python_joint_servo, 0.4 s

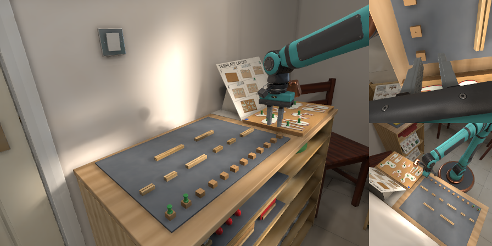R joints 8 -7 117 -1 70 62, 563 -75 67, 0 -1 -100, 94 35 0, 26. Base. Camera 47 574 377, 83 -43 -35, -48 -88 -6
arm.servo_j([0.144, -0.120, 2.036, -0.012, 1.219, 1.078])
arm.gripper.move(0.026)
base.move(0.000, 0.000, 0.000)

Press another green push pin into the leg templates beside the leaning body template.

arm.servo_j([-0.096, -0.186, 2.097, -0.004, 1.229, 1.313])
